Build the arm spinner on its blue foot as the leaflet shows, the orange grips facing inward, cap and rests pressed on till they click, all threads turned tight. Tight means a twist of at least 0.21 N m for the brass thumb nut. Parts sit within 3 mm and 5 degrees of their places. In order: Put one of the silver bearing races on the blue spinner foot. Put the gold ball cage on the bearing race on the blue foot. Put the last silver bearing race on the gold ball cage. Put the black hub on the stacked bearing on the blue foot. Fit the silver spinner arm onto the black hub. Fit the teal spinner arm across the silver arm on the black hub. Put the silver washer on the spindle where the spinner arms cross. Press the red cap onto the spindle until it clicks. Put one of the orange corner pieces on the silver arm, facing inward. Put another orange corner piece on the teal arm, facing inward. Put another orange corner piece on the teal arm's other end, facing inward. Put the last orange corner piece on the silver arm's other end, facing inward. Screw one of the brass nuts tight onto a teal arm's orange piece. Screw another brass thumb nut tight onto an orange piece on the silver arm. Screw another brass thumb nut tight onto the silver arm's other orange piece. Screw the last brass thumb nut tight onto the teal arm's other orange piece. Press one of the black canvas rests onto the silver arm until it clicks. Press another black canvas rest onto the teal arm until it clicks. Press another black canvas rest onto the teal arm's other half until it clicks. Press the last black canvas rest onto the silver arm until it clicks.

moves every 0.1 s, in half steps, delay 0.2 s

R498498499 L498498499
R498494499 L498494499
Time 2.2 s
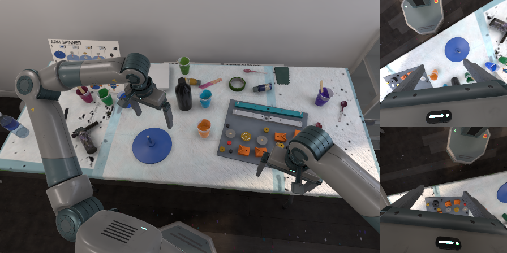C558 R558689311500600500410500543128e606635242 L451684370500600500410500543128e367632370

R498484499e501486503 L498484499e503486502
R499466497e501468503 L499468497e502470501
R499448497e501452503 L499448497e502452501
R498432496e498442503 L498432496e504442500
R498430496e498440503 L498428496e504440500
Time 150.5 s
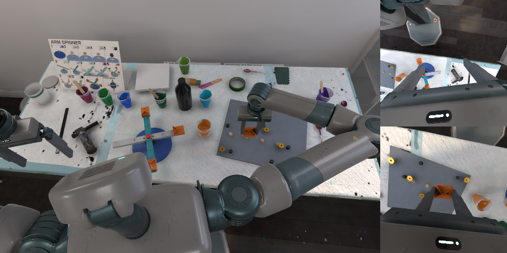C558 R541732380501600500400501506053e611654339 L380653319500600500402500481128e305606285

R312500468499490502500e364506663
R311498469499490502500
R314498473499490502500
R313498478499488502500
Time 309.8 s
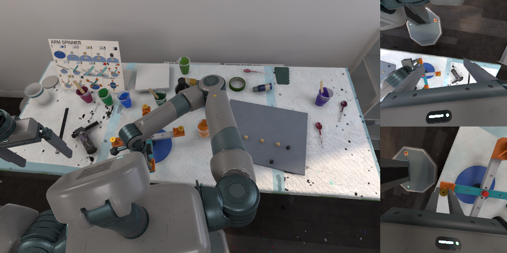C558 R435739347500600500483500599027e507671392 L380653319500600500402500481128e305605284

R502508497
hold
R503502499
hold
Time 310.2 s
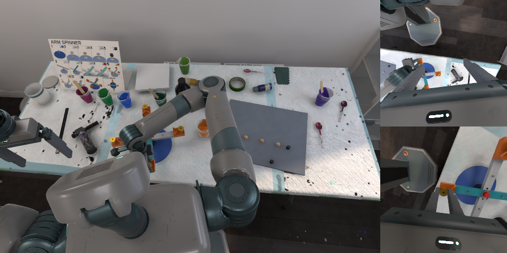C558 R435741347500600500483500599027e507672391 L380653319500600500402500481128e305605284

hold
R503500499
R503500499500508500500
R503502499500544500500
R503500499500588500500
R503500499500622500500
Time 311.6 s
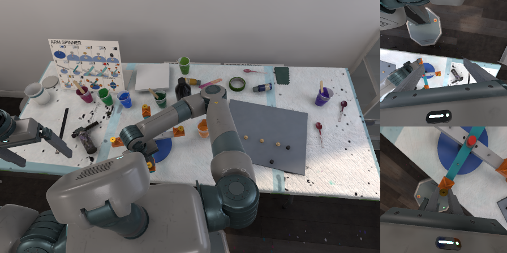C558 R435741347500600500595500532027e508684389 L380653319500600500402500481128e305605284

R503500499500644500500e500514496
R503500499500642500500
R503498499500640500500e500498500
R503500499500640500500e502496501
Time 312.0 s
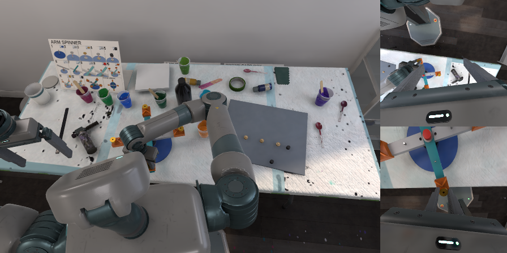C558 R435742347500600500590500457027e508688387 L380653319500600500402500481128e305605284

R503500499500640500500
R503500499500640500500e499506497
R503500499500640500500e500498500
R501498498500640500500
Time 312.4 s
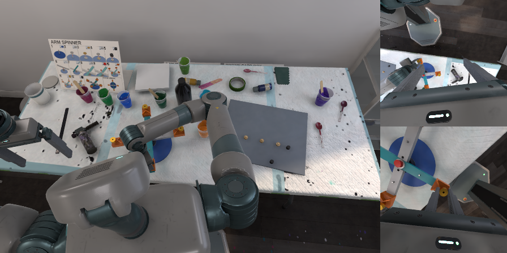C558 R435742347500600500545500411027e508688387 L380653319500600500402500481128e305605284

R501498498500642500500e500498500
R501500498500642500500e501494503
R501500498500644500500
R503500499500644500500
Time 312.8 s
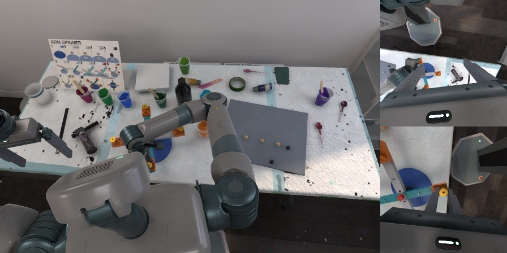C558 R435742347500600500464500407027e508689387 L380653319500600500402500481128e305605284

R503500499500644500500e503504499
R503500499500644500500
R503500499500644500500e502510497
R501500498500646500500
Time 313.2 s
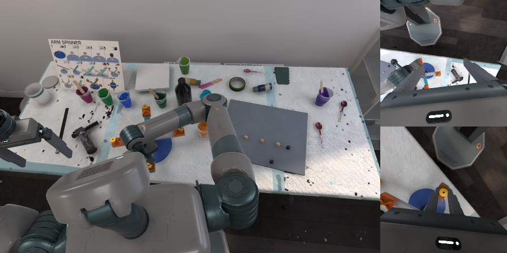C558 R435742347500600500414500450027e508691386 L380653319500600500402500481128e305605284

R501500498500646500500
R501500498500628500500
R503500499500586500500
R503500499500546500511
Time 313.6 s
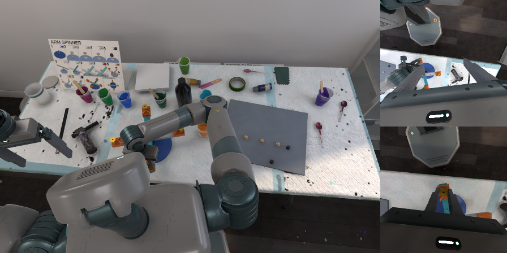C558 R435742347500600500406500533027e508695384 L380653319500600500402500481128e306605284

hold
hold
hold
R501498498500478500500e502466515
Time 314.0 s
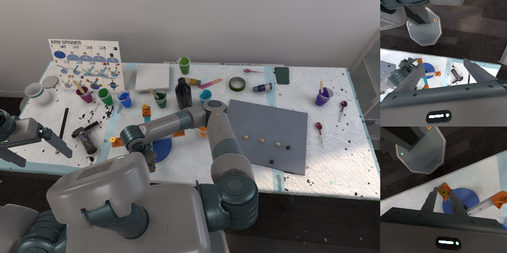C558 R435742347500600500419500558038e508697383 L380653319500600500402500481128e306605284

R502498497500436500500e502410536
R503498499500394500500e505392543
R503498499500366500500
R503498499499354502500
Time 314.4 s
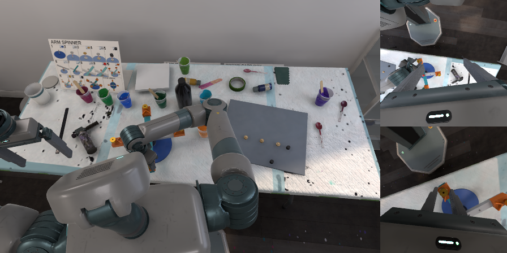C558 R435742347500600500410500544038e508688387 L380653319500600500402500481128e306605284

R504498498499350502500
R504498498500348500500
R504498498500346500500
R503498499500346500500
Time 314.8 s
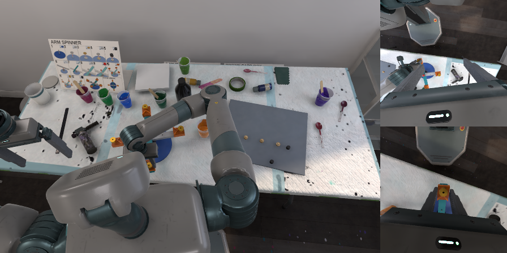C558 R435742347500600500405500470038e508679390 L380653319500600500402500481128e305605284

R501498498498346499500
R501498498500346500500e490452508
R501498498500348500500
R503498499500348500500
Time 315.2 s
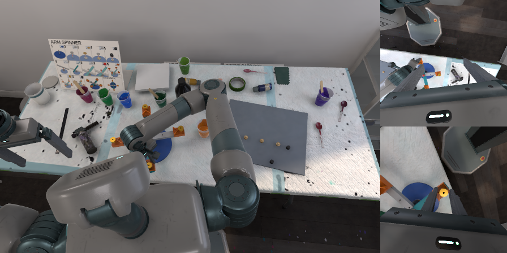C558 R435742347500600500448500415038e507674391 L380653319500600500402500481128e305605284

R503498499500348500500
R503498499500346500500
R501498498500346500500
R503498499500346500500
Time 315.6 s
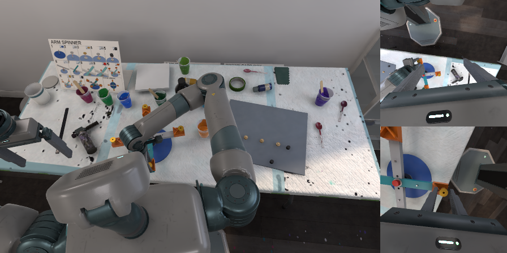C558 R435742347501600500536499407038e506666392 L380653319500600500402500481128e305605284

R501498498500346500500
R503498499500348500500
R502498497499348502500
R503498499499348502500
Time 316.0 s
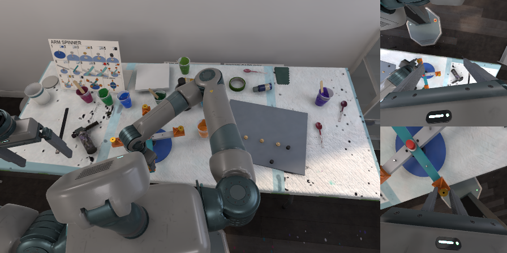C558 R435742347501600500589499453038e505662393 L380653319500600500402500481128e305605284

R503498499499346502500
R503498499500346500500
R501498498500346500500
R501498498500346500500e490464501
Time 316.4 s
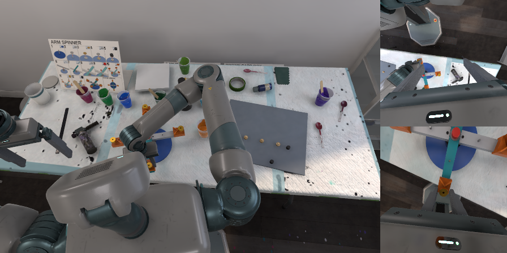C558 R435742347500600500591500542038e504656393 L380653319500600500402500481128e305605284

R501498498500348500500
R501498498499348502500
R502498497499348502500
R503498499499368502500
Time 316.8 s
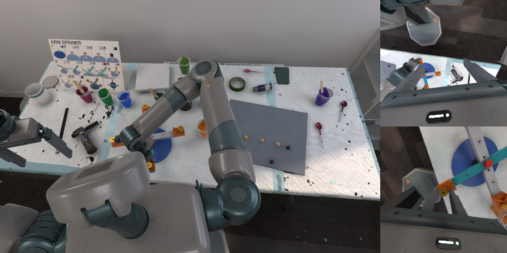C558 R435742347500600500531500595038e502651393 L380653319500600500402500481128e305605284

R504498498500410500500
R503498499500452500500
hold
hold
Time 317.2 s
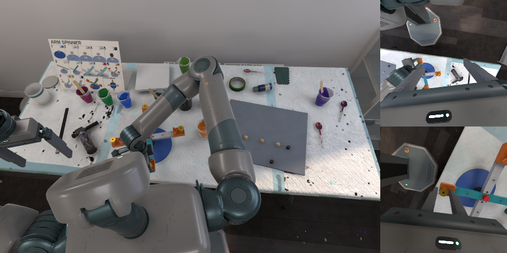C558 R435742347500600500467500594038e501648393 L380653319500600500402500481128e305605284

hold
hold
R501498498500500500462
R502498497
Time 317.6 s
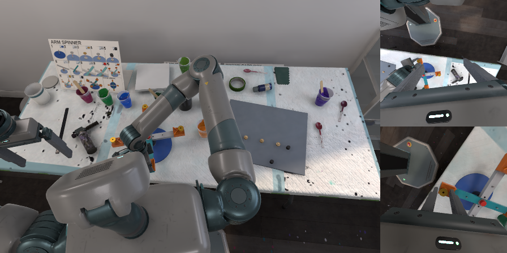C558 R435742347500600500462500593038e501648393 L380653319500600500402500481128e305605284

hold
hold
R501498498502520501500
R503498499500564500500
R503498499500606500500
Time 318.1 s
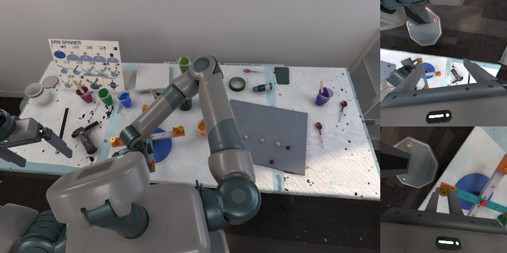C558 R435742347500600500463500593026e501648393 L380653319500600500402500481128e305605284

R503498499500634500500
R504498498500646500500
R504498498502650501500
R503498499502650501500
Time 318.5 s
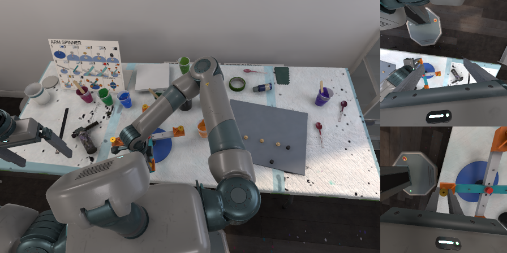C558 R435742347500600500514500599026e503651393 L380653319500600500402500481128e305605284

R501498498500650500500e503522499
R501498498500652500500
R501498498500652500500
R503498499500652500500
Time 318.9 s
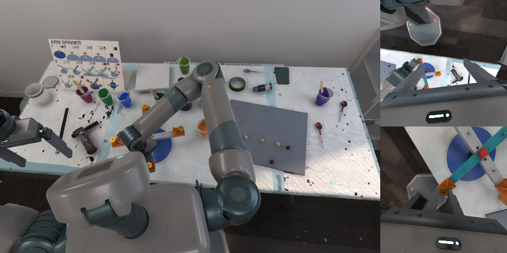C558 R435742347500600500581500559026e503655393 L380653319500600500402500481128e305605284

R504500498500652500500
R504500498500652500500
R504500498500652500500
R502498497500652500500
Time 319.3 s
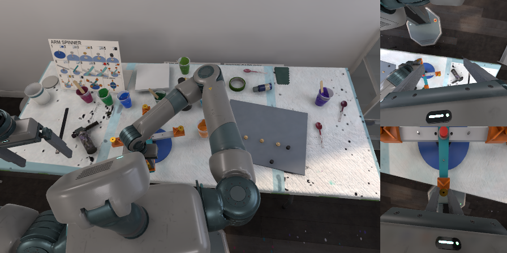C558 R435742347500600500598500482026e504660393 L380653319500600500402500481128e306605284

R501498498500652500500
R501498498500652500500
R501498498500652500500
R504498498500652500500
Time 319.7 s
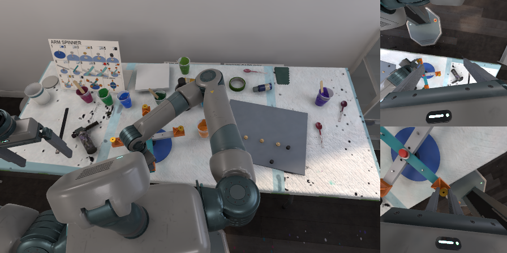C558 R435742347500600500563500422026e505664392 L380653319500600500402500481128e306605284

R502498497500652500500
R502500497500652500500
R502498497500652500500
R502500497500652500500e509536493
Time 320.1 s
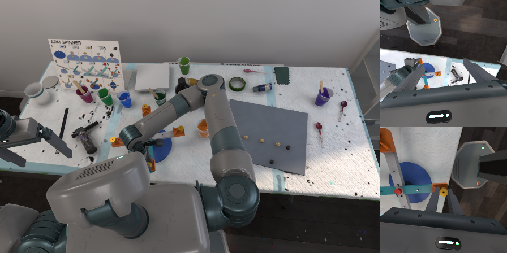C558 R435742347500600500477500403026e507672391 L380653319500600500402500481128e306605284

R503498499500652500500
R501498498500652500500
R503498499500652500500
R501498498499652502500
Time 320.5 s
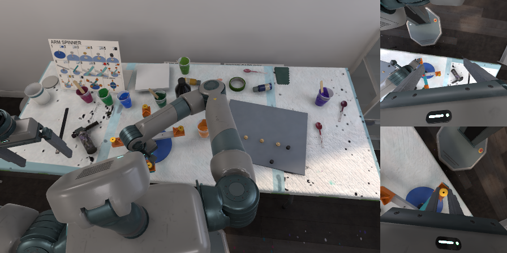C558 R435742346500600500419500441026e507676390 L380653319500600500402500481128e305605284

R503500499500652500500
R503500499500632500500
R503500499500590500500
R503498499502546501512
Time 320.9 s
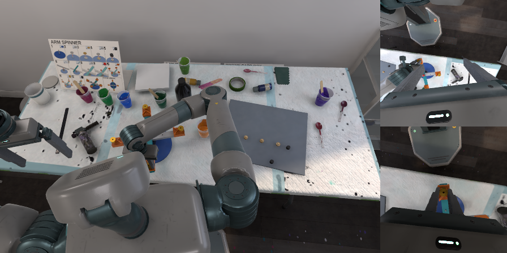C558 R435742347500600499404500527026e508685388 L380653319500600500402500481128e305605284

hold
hold
hold
R502498497500480500500
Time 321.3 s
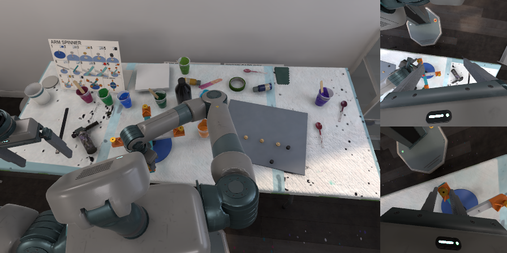C558 R435742347500600500415500553038e509687387 L380653319500600500402500481128e305605284

R502500497500438500500
R502500497500394500500
R501498498500366500500e498454515
R503498499500352500500
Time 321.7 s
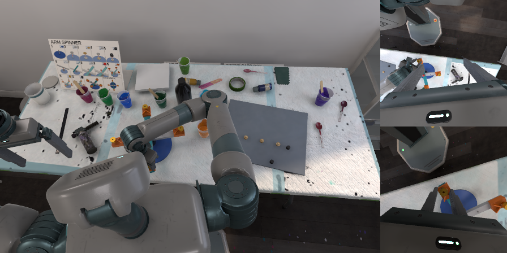C558 R435742346500600500408500540038e508685388 L380653319500600500402500481128e305605284

R503498499500348500500
R503498499500346500500
R503498499500348500500
R502498497500348500500
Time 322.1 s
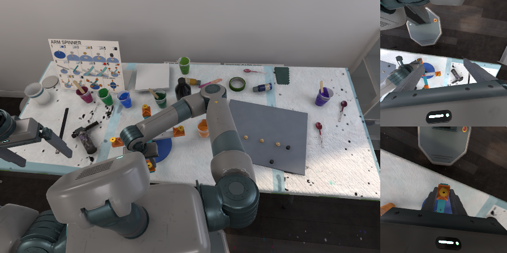C558 R435742347500600500407500464038e508678390 L380653319500600500402500481128e306605284

R503498499500348500500
R501498498500346500500
R503498499500346500500
R501498498500346500500
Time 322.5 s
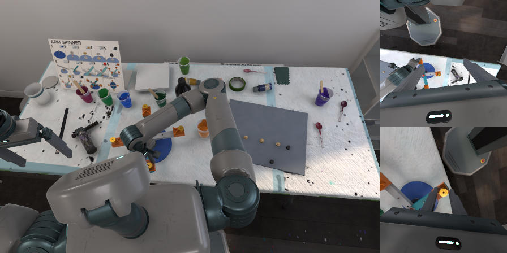C558 R435742346500600500462500408038e507672391 L380653319500600500402500481128e306605284

R501498498500348500500e490454506
R501498498500348500500
R503498499500348500500
R503498499500346500500
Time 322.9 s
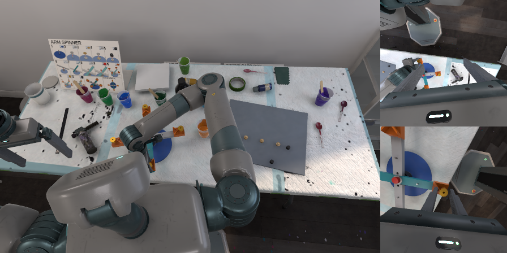C558 R435742346500600500541500409038e505665392 L380653319500600500402500481128e306605284

R503498499500346500500
R504498498500346500500
R503498499500346500500
R501498498500346500500
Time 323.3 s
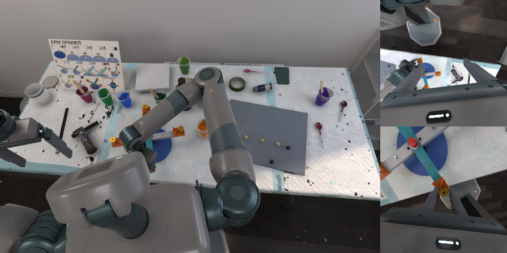C558 R435742347501600500595499468038e504660393 L380653319500600500402500481128e305605284

R501498498500348500500
R501498498499348502500
R504498498499348502500
R503498499499346502500
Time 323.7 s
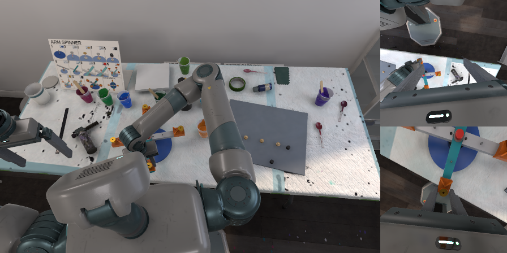C558 R435742347501600501588499547038e503655393 L380653319500600500402500481128e305605284

R503498499500346500500
R501500498500346500500
R501498498500346500500e488464497
R501498498500368500500
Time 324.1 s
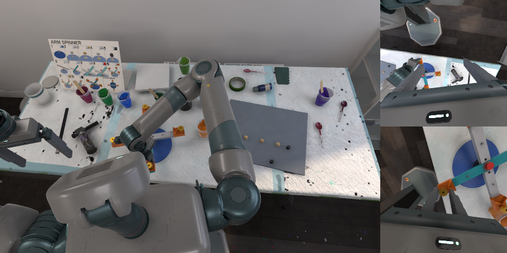C558 R435742347500600500536500593038e502652393 L380653319500600500402500481128e305605284

R504498498500410500500
hold
hold
hold
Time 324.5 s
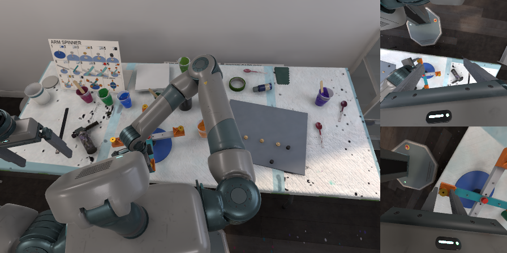C558 R435742347500600500461500592038e501646392 L380653319500600500402500481128e305605284

R501498498
hold
R501498498500500500462
hold
R501498498
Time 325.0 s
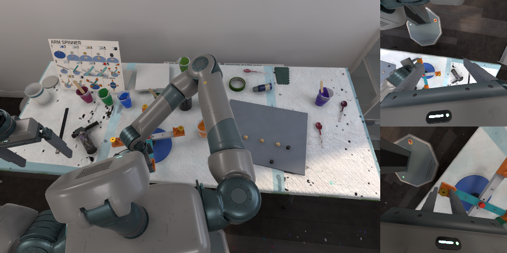C558 R435742346500600500458500591038e500646392 L380653319500600500402500481128e305605284

hold
R501498498500520500500
R501498498500564500500
R503498499500606500500
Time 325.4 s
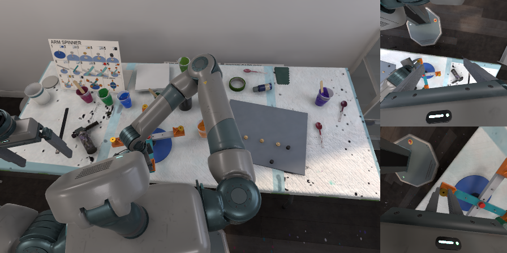C558 R435742346500600500459500591025e500646392 L380653319500600500402500481128e305605284

R503498499502636501500
R503498499502646501500
R503498499502650501500
R503498499502652501500
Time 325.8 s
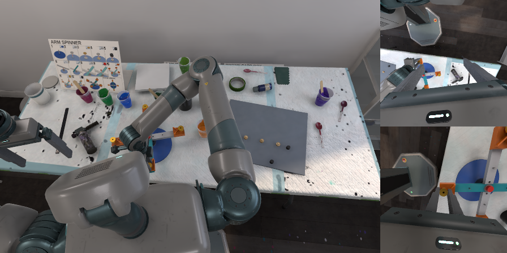C558 R435742346500600500519500598025e502650393 L380653319500600500402500481128e305605284

R503498499502654501500
R501498498502654501500
R501500498500654500500
R501498498500652500500e507530500
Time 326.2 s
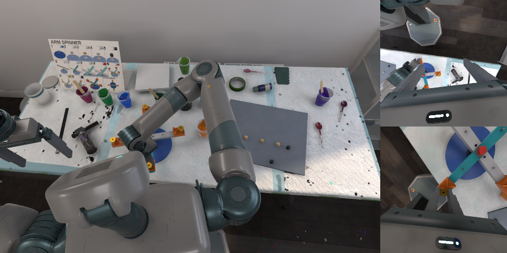C558 R435742347500600500584500554025e503655393 L380653319500600500402500481128e305605284

R503500499500652500500
R503498499500652500500
R503498499500654500500
R503500499500654500500
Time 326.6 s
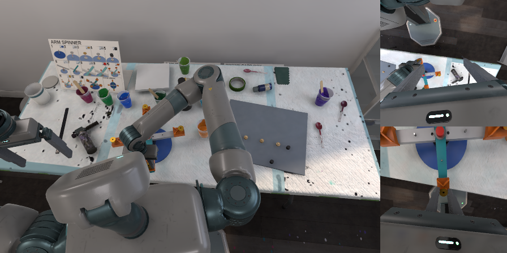C558 R435742347500600500597500476025e504660393 L380653319500600500402500481128e305605284

R503500499500654500500
R501500498500654500500
R501500498500652500500
R501500498500652500500e503532495
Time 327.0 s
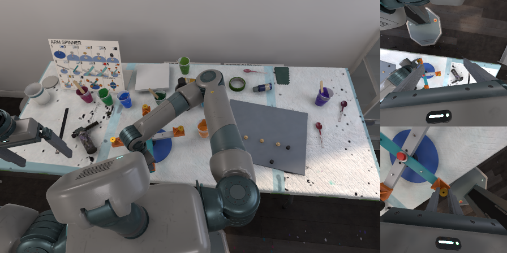C558 R435742347500600500549500413025e506666392 L380653319500600500402500481128e305605284

R501498498500652500500
R503498499500654500500
R504498498500654500500
R504500498500654500500
